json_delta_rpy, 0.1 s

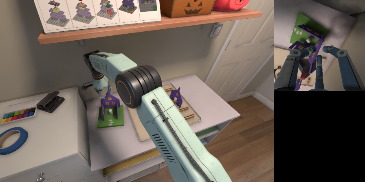R 611 200 154, 0 0 -100, 97 -23 0, 22, tips 0 -19 147, 16 10 147, -17 10 147. Base. Camera 50 183 710, 67 -24 -70, -34 -94 0

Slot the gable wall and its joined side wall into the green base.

{"arm": {"position": {"x": 0.3, "y": -2.3, "z": -5.9}, "rotation": {"roll": 0.0, "pitch": 0.0, "yaw": -0.5}, "grip": 0.09, "thumb": {"thumb_x": 0.0, "thumb_y": 6.5, "thumb_z": -2.0}, "index": {"index_x": -8.2, "index_y": -4.8, "index_z": -2.9}, "middle": {"middle_x": 7.8, "middle_y": -4.3, "middle_z": -2.9}}}
